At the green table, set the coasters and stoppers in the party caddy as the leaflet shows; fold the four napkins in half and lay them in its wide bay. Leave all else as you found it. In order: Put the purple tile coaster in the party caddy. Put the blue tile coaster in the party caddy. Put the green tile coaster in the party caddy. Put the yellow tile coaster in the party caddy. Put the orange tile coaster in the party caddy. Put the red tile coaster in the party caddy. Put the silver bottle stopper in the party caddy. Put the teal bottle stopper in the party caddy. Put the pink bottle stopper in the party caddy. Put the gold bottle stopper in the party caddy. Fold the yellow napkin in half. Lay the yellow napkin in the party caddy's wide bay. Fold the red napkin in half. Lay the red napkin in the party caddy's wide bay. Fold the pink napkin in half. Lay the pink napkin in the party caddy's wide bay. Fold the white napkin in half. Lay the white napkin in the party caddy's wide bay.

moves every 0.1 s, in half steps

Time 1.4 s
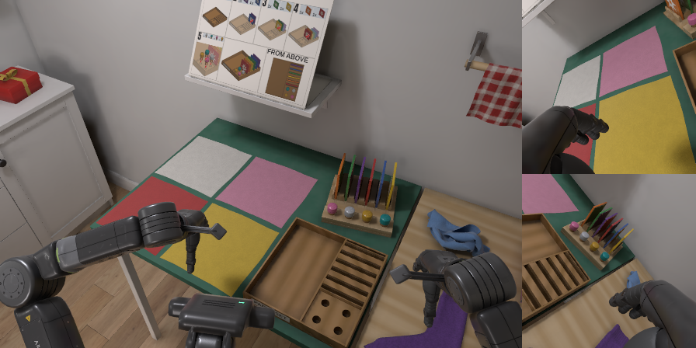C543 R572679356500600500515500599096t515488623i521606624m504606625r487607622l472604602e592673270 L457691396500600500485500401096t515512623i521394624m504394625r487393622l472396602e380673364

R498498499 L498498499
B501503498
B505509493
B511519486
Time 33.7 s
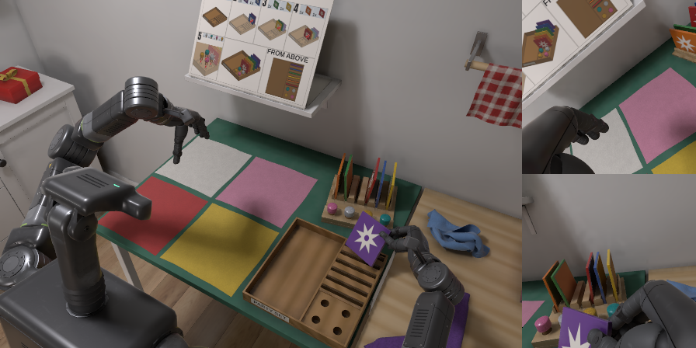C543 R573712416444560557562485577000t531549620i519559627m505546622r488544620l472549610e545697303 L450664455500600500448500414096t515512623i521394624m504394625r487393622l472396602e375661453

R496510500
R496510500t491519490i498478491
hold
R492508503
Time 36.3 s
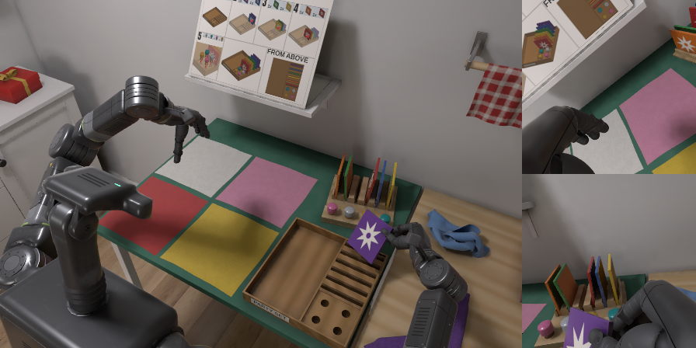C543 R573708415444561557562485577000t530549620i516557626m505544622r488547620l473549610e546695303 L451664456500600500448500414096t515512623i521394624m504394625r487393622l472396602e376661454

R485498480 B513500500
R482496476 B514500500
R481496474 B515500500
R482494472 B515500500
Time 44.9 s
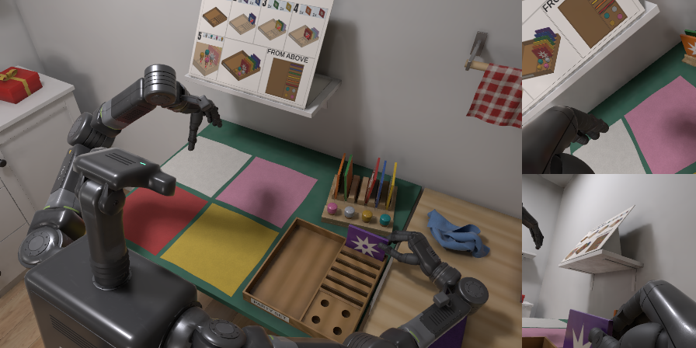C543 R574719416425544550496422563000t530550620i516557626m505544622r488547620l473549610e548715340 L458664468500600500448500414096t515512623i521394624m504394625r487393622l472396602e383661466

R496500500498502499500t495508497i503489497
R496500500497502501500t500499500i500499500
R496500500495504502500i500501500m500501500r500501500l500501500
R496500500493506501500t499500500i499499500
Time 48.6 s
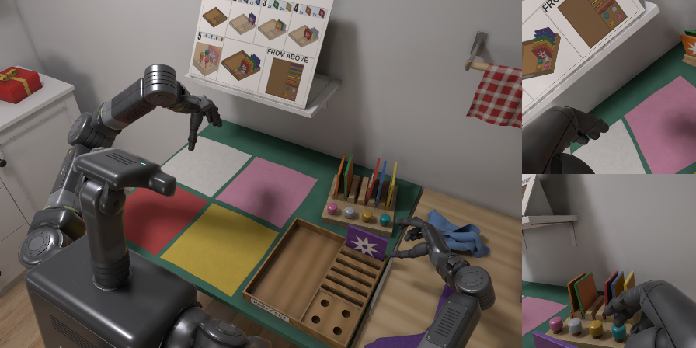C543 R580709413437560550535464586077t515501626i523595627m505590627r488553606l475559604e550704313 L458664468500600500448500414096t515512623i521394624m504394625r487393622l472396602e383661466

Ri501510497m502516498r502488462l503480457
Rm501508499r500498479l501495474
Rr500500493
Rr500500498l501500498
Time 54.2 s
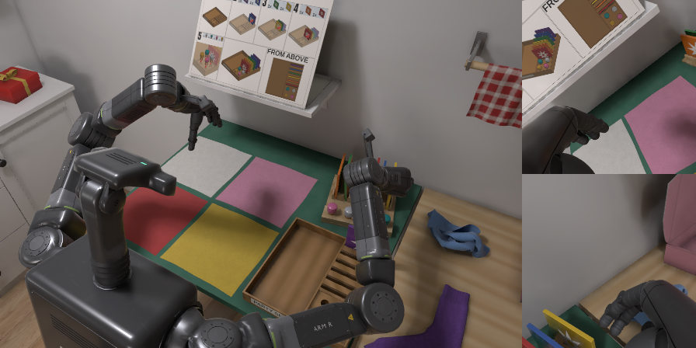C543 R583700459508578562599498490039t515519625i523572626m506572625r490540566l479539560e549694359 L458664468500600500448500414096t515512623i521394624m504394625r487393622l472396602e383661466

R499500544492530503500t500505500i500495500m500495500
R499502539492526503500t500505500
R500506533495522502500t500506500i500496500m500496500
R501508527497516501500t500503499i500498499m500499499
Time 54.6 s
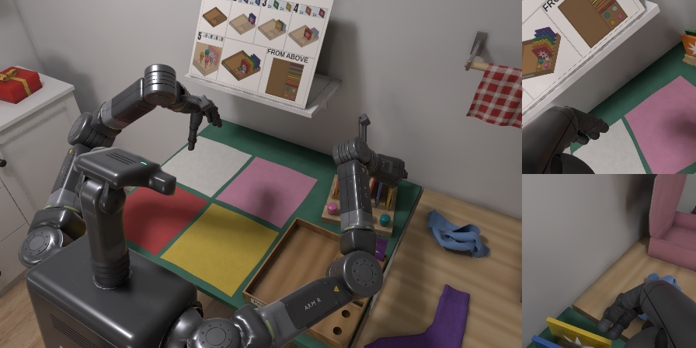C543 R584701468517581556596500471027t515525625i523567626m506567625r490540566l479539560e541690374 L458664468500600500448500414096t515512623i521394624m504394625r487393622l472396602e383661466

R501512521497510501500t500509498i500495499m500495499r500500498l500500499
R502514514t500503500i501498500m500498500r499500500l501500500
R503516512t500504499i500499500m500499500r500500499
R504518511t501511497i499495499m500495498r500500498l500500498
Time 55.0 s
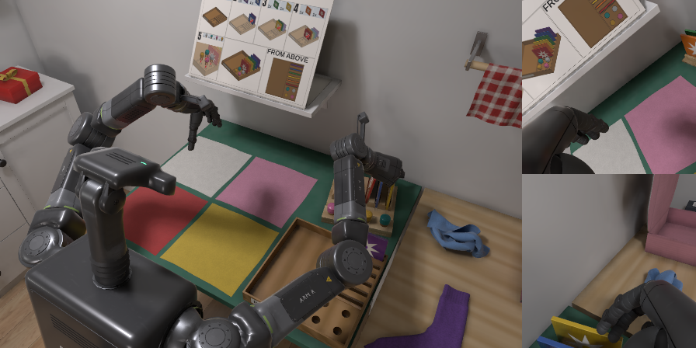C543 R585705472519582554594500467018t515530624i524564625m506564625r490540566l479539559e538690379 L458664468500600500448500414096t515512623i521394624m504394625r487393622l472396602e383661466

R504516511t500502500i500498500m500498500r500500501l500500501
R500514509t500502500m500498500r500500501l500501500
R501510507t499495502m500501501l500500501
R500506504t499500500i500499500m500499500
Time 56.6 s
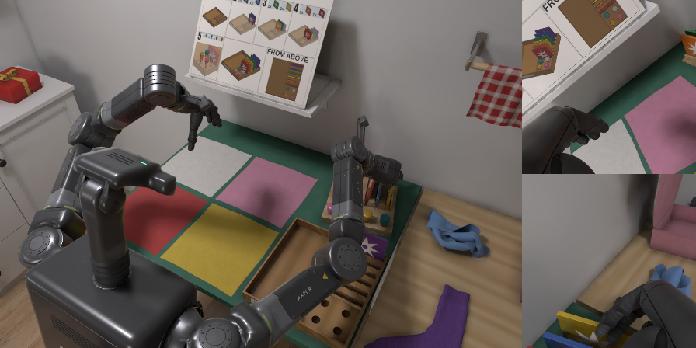C543 R586709475519582554594500467014t515532625i523561626m506562625r490540566l479539560e535690382 L458664468500600500448500414096t515512623i521394624m504394625r487393622l472396602e383661466

R503502512
R504504515
R503506512
R501508507
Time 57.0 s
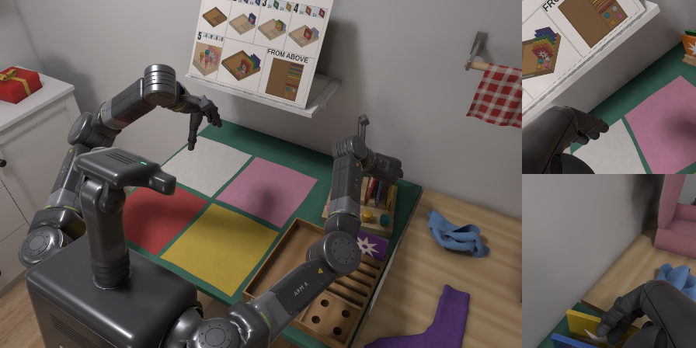C543 R587710478519582554595500467014t515532625i523561626m506562625r490540566l479539560e532689385 L458664468500600500448500414096t515512623i521394624m504394625r487393622l472396602e383661466

R499510502
R498516499
R497520501m500500501
R497524501m500500501
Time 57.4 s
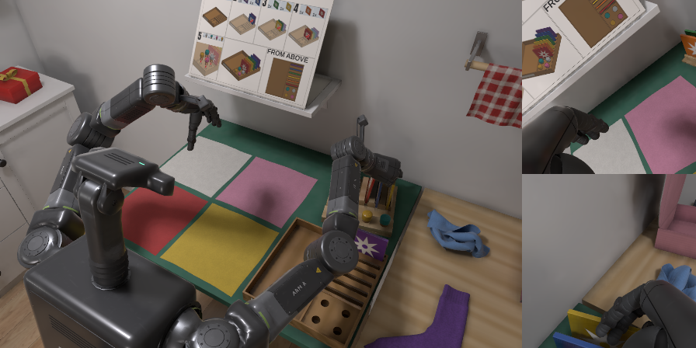C543 R587711478520582554594499467014t515532625i523561626m506560624r490540566l479539560e532689386 L457664468500600500448500414096t515512623i521394624m504394625r487393622l472396602e383661466

R497528501m500501501
R498530499
Rm500503502
Rm499503502
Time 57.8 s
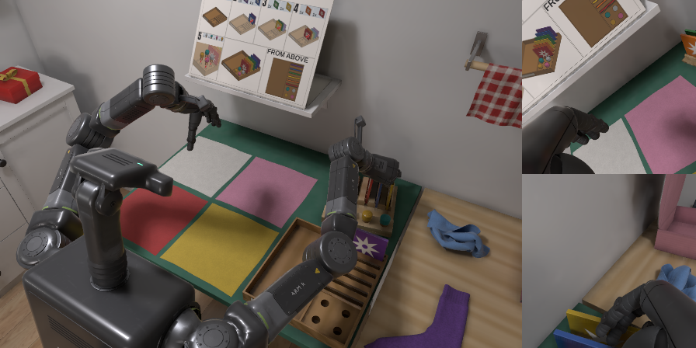C543 R586711478521581554594497467013t515532625i523561626m507559624r490540566l479539560e532690386 L457664468500600500448500414096t515512623i521394624m504394625r487393622l472396602e383661466

R502528501m499503502
Rm499503502
hold
Rt500506500i500494500m499497501
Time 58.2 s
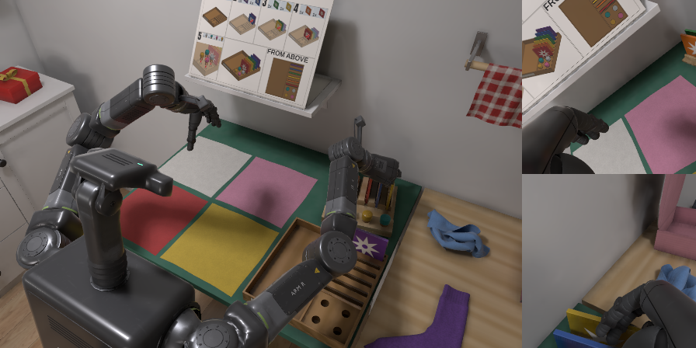C543 R586711478521582554594497467014t515532625i523561626m507560625r490540566l479539560e532690386 L457664468500600500448500414096t515512623i521394624m504394625r487393622l472396602e383661466

Rm499496501
Rt500506500i500493500m499496501
Ri500493499
Rt501505498i500497499m499501500r500500499l500500499
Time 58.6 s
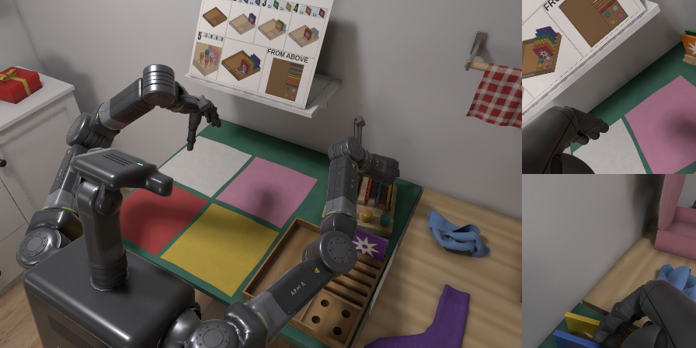C543 R586711479521582554594497467004t515536625i524554626m507555624r490540566l479539560e532690386 L457664468500600500448500414096t515512623i521394624m504394625r487393622l472396602e383661466

Rt501510496i499497498m499499499r500500497l500500497
Rt501514495i499497498m499497498l501500497
Rr500500497
Rr500500497l501501498
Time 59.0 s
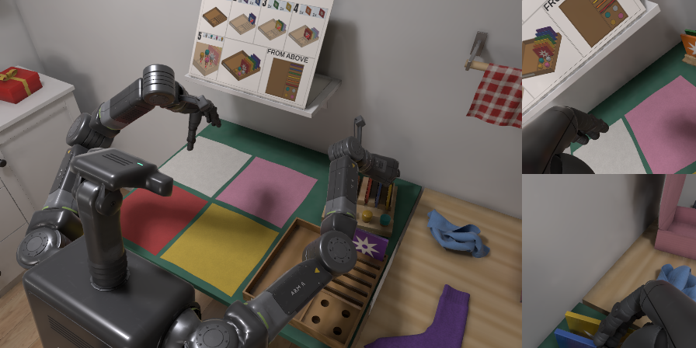C543 R586711479521582554594497467000t515539624i523550624m507556624r490540563l479539557e532690386 L457664468500600500448500414096t515512623i521394624m504394625r487393622l472396602e383661466

Rl501500498
Rr500500497l500500498
Rr500500497l500500498
hold
Rr500501497l500501498
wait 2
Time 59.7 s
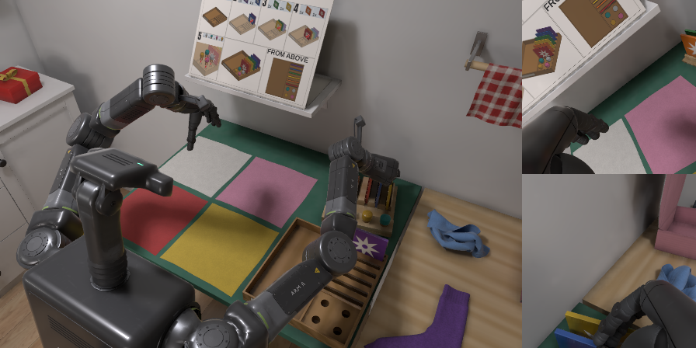C543 R586711479521582554594497467000t515539624i523550624m507556624r490541557l479541552e532690386 L457664468500600500448500414096t515512623i521394624m504394625r487393622l472396602e383661466

R503524499r500501499l500501498
R503522499t501506498i500499499m499498499l500500499
R503516499t500501500i500499500m500500499r500500501l500500501
R503510499t500499500i500501500m500501500r500499501
R503504499t500498500i500502500m500502500
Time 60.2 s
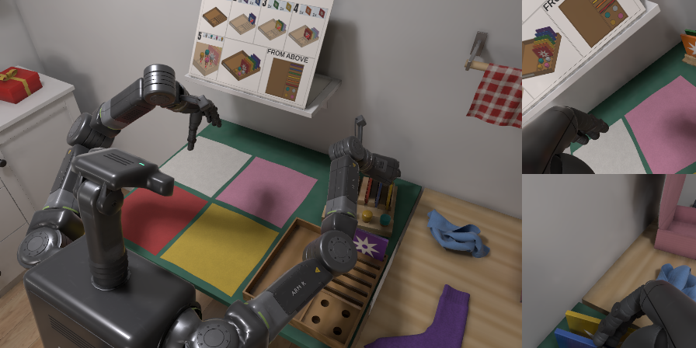C543 R586711479520582554594498467000t515538624i523550624m507557623r490541558l478541552e531690386 L457664468500600500448500414096t515512623i521394624m504394625r487393622l472396602e383661466

R501498498t500500499i500501500m500501501
R497492496t500499499i500502500m500501500e504490497
R497486492t500497500i500503500m500504500
R497484488504500500500i500505500m500504500
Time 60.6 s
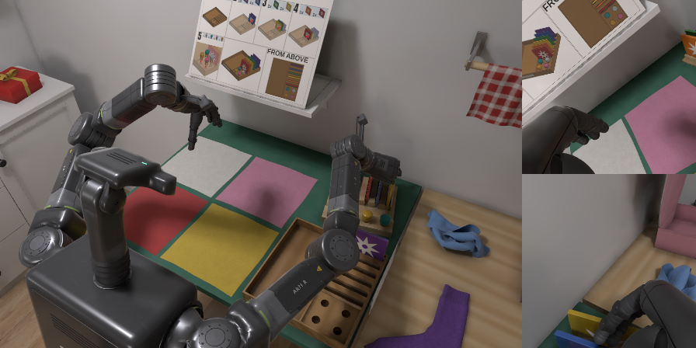C543 R586710479519582554594499467004t515536623i523553624m507559623r490541558l478541553e532688386 L458664468500600500448500414096t515512623i521394624m504394625r487393622l472396602e383661466

R494488484507500499500t500497501i500506501m500502501r500500503l501498503
R493498481511500496500i501506501r500499504l500499504
R492504479513498495500t500498500m499499501
R493506477513500495500t500499500m499500501r500500502l500500503
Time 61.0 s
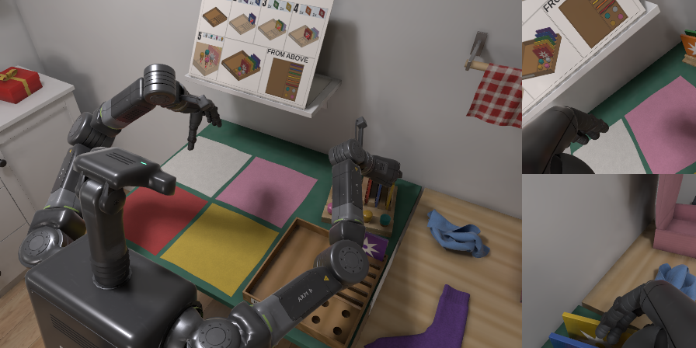C543 R585709475521578559595500468012t515533624i524560625m507561624r491540562l478540556e537692379 L458664468500600500448500414096t515512623i521394624m504394625r487393622l472396602e383661466

R493502481512500497500r500500502
R493500488
R495500491504500500500r500500502l500500502
Rr500500502
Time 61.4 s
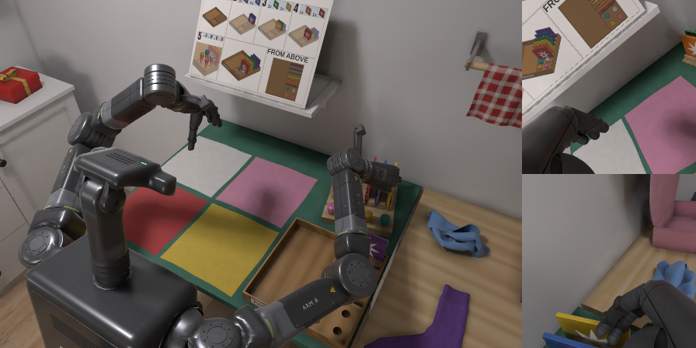C543 R584709473522574564595500467013t515533624i524560625m506561625r491540564l478539558e540696374 L458664468500600500448500414096t515512623i521394624m504394625r487393622l472396602e383661466

Rl501500501
Rr499500502
hold
hold
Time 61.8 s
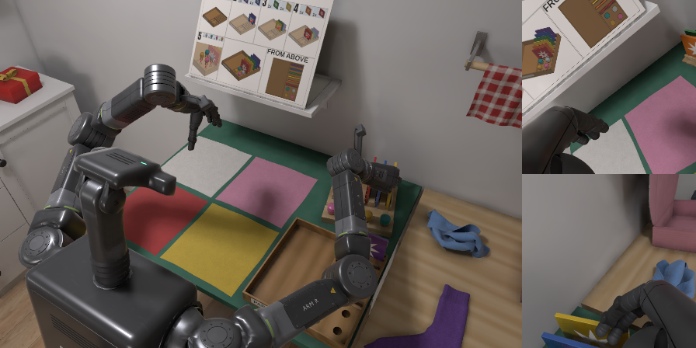C543 R585709473522573564594500467013t515533624i524560625m506561625r490540566l479539560e540696374 L458664468500600500448500414096t515512623i521394624m504394625r487393622l472396602e383661466

hold
hold
hold
R497500496501500498500i500501500
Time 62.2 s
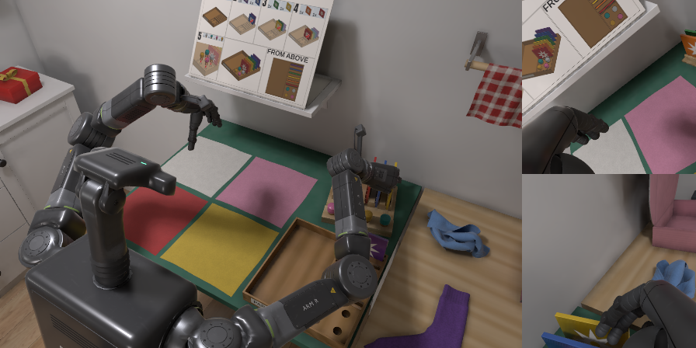C543 R585709473522573564594500467013t515533624i524560625m506561625r490540566l479539560e540696374 L458664468500600500448500414096t515512623i521394624m504394625r487393622l472396602e383661466

R497504496t500499500i500502500m500501500
R499506497
R499504497500498500500t500497500i500503500m500503500
R500504496
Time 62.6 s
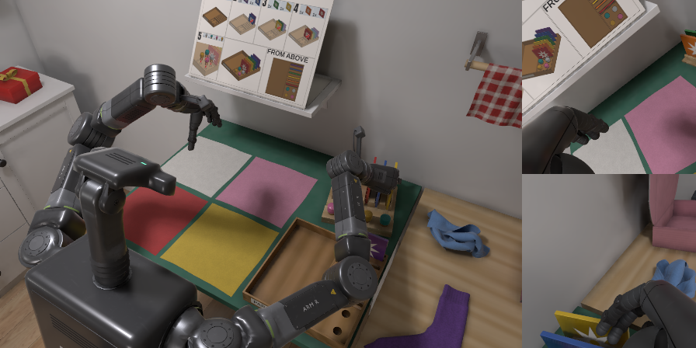C543 R584710472522573565595500468016t515531624i524562625m506562625r490540566l479539560e541697373 L458664468500600500448500414096t515512623i521394624m504394625r487393622l472396602e383661466

R502502496t500497500i500503500m500504500
R504502497m500504500
Rt500498500
R501502498i500501501m500503501
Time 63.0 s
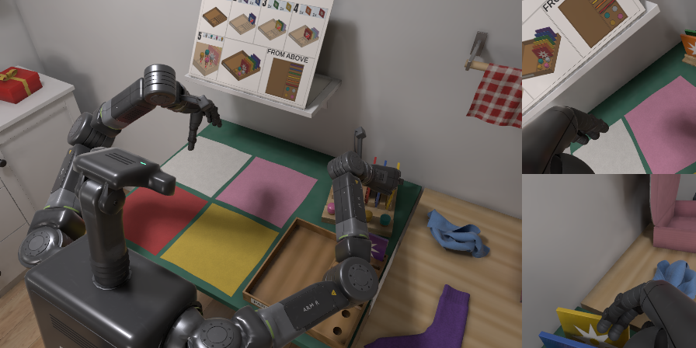C543 R585710472522573565595499468022t515529624i524565625m507566625r490540566l479539560e541697373 L458664468500600500448500414096t515512623i521394624m504394625r487393622l472396602e383661466

Rt500501500i500499500m500499500
R498504499t501504499i499500500r500501499
R496504500t501509498i499497499m499496499r500500497l500500498
R494506499t501512497i499496499m499495499l500500497
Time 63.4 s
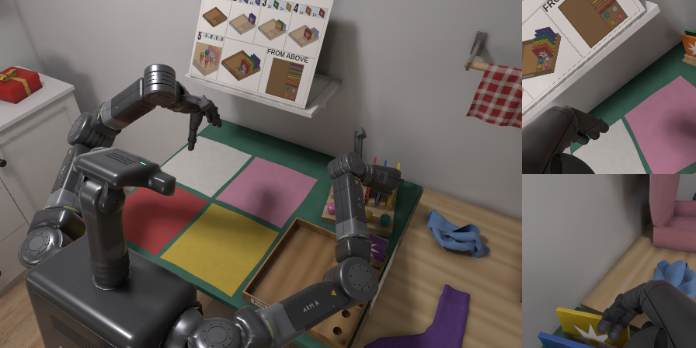C543 R585710472522573565595499468018t515532623i523565625m507565625r490540565l479539559e541697373 L458664468500600500448500414096t515512623i521394624m504394625r487393622l472396602e383661466

R493508501t500506498i500498499m499497499r500500497l501500497
R496510500t500506498i500497499m499497499r500500497l501501497
R496514498t500504499r500500497
R498520499i500498500r500500497l500500498
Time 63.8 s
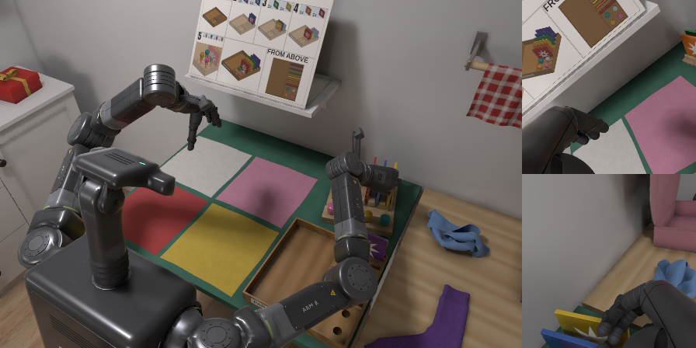C543 R584711472522573565595499468005t516541621i523561624m506560623r490540561l479540555e541697373 L457664468500600500448500414096t515512623i521394624m504394625r487393622l472396602e383661466

R499524497i500498500m500499500r500501497l500500498
R501528498t500502500l500500498
R501530498i500498500m499499501r500501498l500501498
R500530500m499499501r500501498l500501498
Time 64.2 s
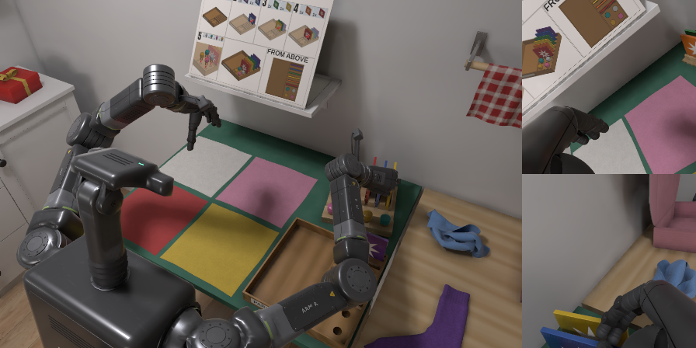C543 R584711472523572565595498468000t516544621i523559624m507559622r490541558l478541553e541698373 L457664468500600500448500414096t515512623i521394624m504394625r487393622l472396602e383661466

Rt500501500i500498500m499498501
Ri500499500m499499501r500501499
Rt499498501i500501500r500501499l500501499
R502528501t499495502i500502501m498501502r500502499
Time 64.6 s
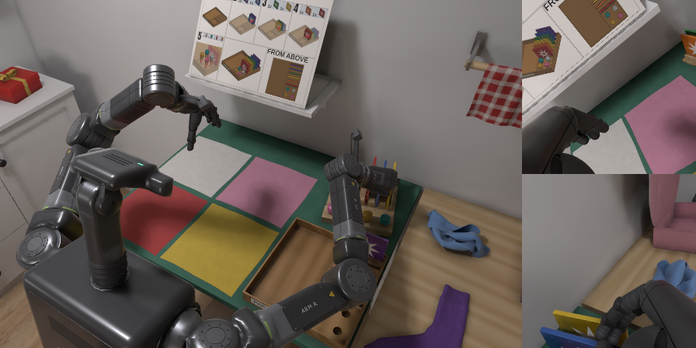C543 R584711472524572565595498468000t517543621i523558624m508559623r490542556l478542551e540698373 L457664468500600500448500414096t515512623i521394624m504394625r487393622l472396602e383661466

R502524501t498494502i500503501m498502502r500501501l501500501
R502520501t498493502r500500503l501499503
R502514501t498489503i501502501m499503502r500498509l501497508
R501506498t498488503i501502501m499503502
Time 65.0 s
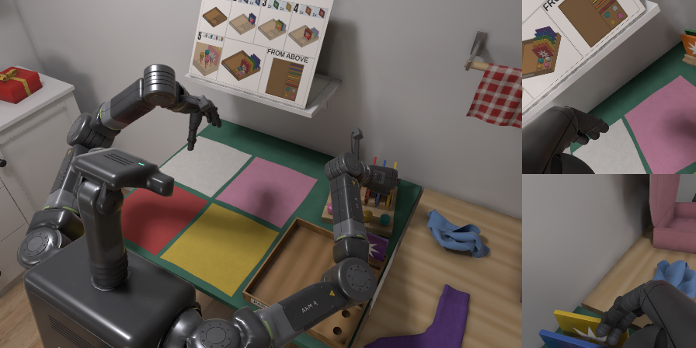C543 R584711472523573565595498468011t515534624i524561625m507560624r490541562l479540556e540698373 L457664468500600500448500414096t515512623i521394624m504394625r487393622l472396602e383661466

R499500497m499504502
R500494496t500497500i500502500m498504502l500500502
R499490493t501501499m499504501r500500501
R496488489502500501500
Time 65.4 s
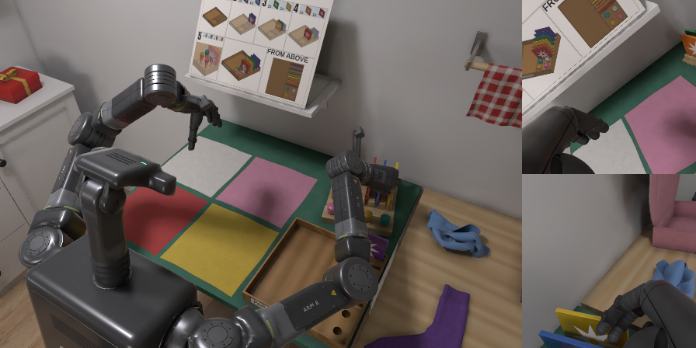C543 R584710472522573564595499468019t515530624i524563625m506565626r490541566l479539560e541697373 L458664468500600500448500414096t515512623i521394624m504394625r487393622l472396602e383661466

R492490483504500500500t500500499i500501500m500502500e509498485
R490494480t500499500i500502500m500501499
R490498475503500499500m500500499
R489500477503500499500t500499500
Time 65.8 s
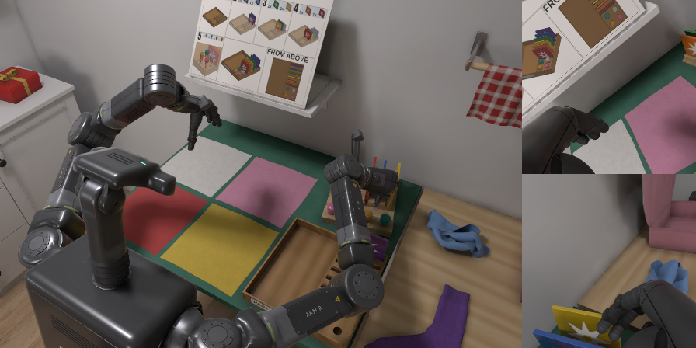C543 R582709468523572566595500468021t515529624i524565625m506566625r490541566l479539560e543698369 L458664468500600500448500414096t515512623i521394624m504394625r487393622l472396602e383660466

R492498479503500499500t500499500
R493498486503500499500
R495498491
hold
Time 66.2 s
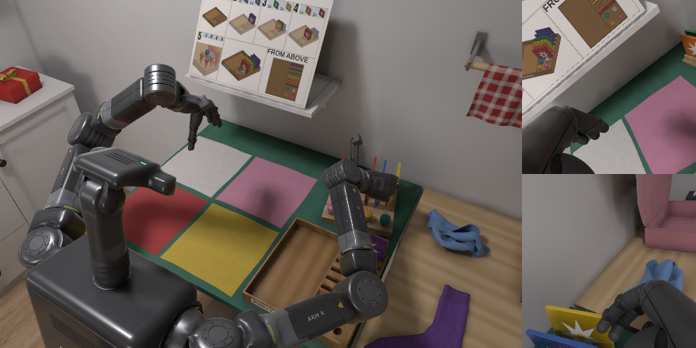C543 R581709465523570567595500468022t515528624i524565626m506566625r490541566l479539560e545699366 L458664468500600500448500414096t515512623i521394624m504394625r487393622l472396602e383660466

hold
hold
R498498499
hold
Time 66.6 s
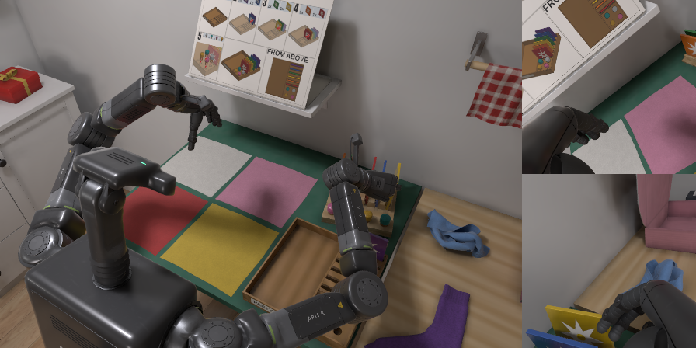C543 R581709465523570567595500468022t515528624i524565626m506566625r490541566l479539560e545699366 L458664468500600500448500414096t515512623i521394624m504394625r487393622l472396602e383661466

R498500499
hold
hold
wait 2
R499500502
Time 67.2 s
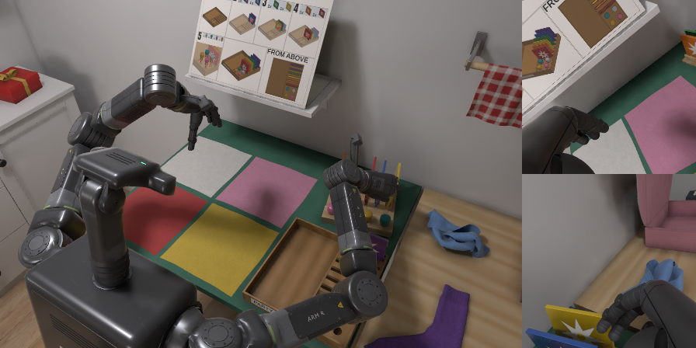C543 R581709465523570567595500468022t515528624i524565626m506566625r490541566l479539560e545699366 L458664468500600500448500414096t515512623i521394624m504394625r487393622l472396602e383661466

R500502504
R501506507
R502508510
R502510510
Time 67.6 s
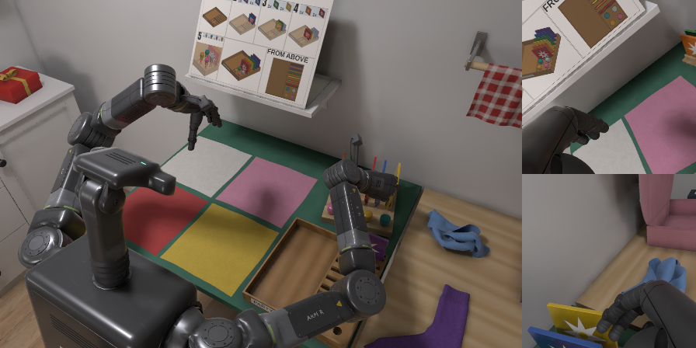C543 R582711467523571567595500468022t515528624i524565626m506566625r490541566l479539560e544700367 L458664468500600500448500414096t515512623i521394624m504394625r487393622l472396602e383661466

R502508510
R502508510
R502508510
R502510510
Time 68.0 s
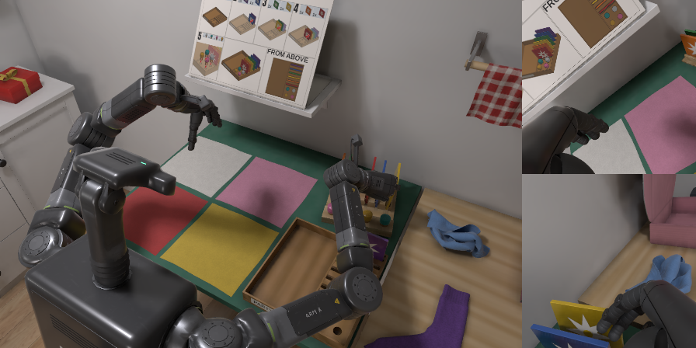C543 R583713470523571567595500468022t515528624i524565626m506566625r490541566l479539560e542700369 L458664468500600500448500414096t515512623i521394624m504394625r487393622l472396602e383661466

R502510510
R501506507
R502504505m501501500
hold
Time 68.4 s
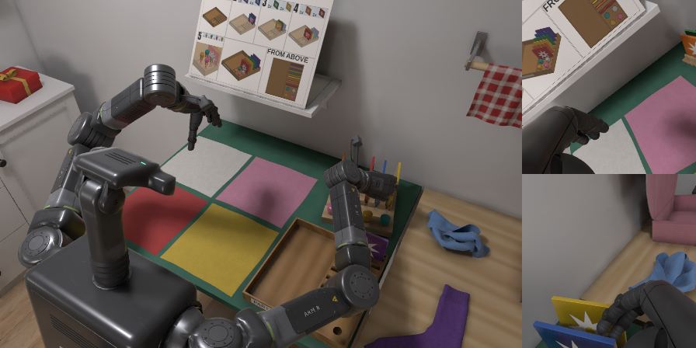C543 R583715471523571567595500468022t515528624i524565626m506565625r490541566l479539560e541701371 L458664468500600500448500414096t515512623i521394624m504394625r487393622l472396602e383661466

hold
Rm500501501
hold
hold
Rm500501500
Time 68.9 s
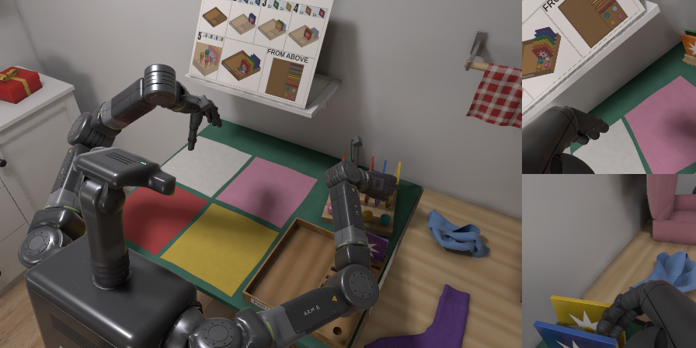C543 R583715472523571567595500468022t515528624i524565626m506565626r490541566l479539560e541701371 L458664468500600500448500414096t515512623i521394624m504394625r487393622l472396602e383661466

hold
R499496497
hold
Rm500501500
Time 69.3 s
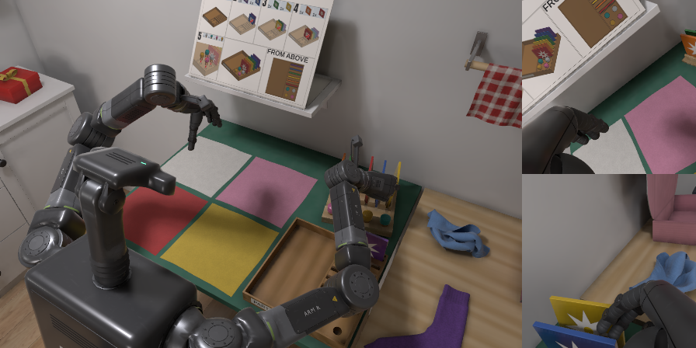C543 R584715471523571567595500468022t515528624i524565626m506565625r490541566l479539560e541701371 L458664468500600500448500414096t515512623i521394624m504394625r487393622l472396602e383661466

hold
hold
Rt500502500i500497500m500499500
Rt500504500i500495500m500496500
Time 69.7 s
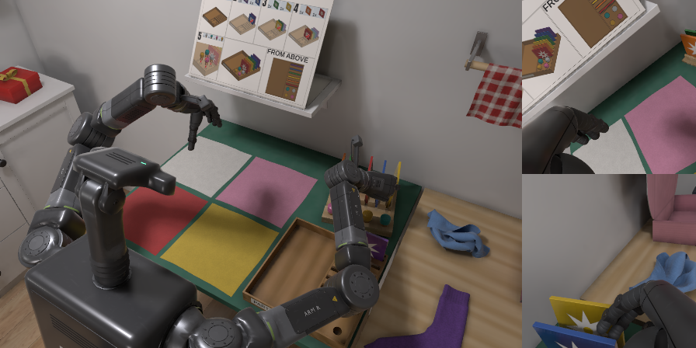C543 R584715471523571567595500468020t515529624i524564626m506565625r490541566l479539560e541701371 L458664468500600500448500414096t515512623i521394624m504394625r487393622l472396602e383661466

Rt500504500i500494500m500495500
Rt500504500i500494500m500495500
Rt500504500i500494500m500495500
Ri500494500m500495500
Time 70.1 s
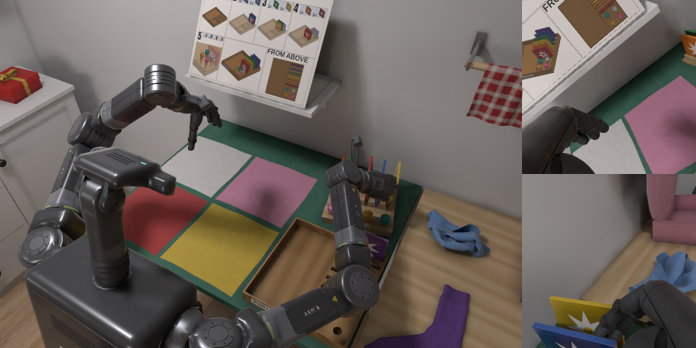C543 R584715471523571567595500468008t515534624i524556626m506558625r490541566l479539560e541701371 L458664468500600500448500414096t515512623i521394624m504394625r487393622l472396602e383661466

Rt500504500i500494500m500495500
Rt500504500i499495499m500495500
Rt500499500i499499499m500495500
Rt500504499i499496499m500499499
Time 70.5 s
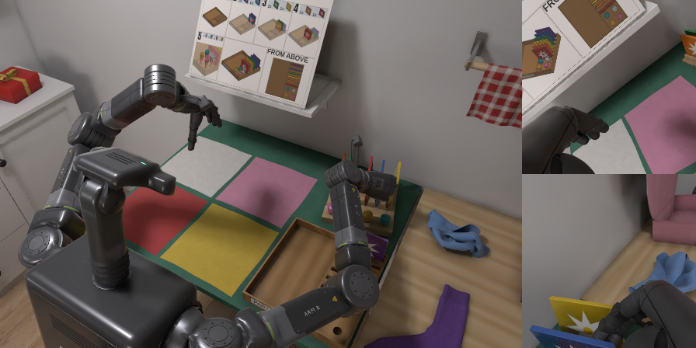C543 R584715471523570567595500468005t515534625i524553626m507554626r490541566l479539560e541701371 L458664468500600500448500414096t515512623i521394624m504394625r487393622l472396602e383661466

Rt501509497i499495498m500498498r500500499l500500498
Rt501515495i499493498m499497497r500500497
Rt501515495i498493497m499495497l501500497
Rr500500497
Rt501513496i498492497r500500497l501501497
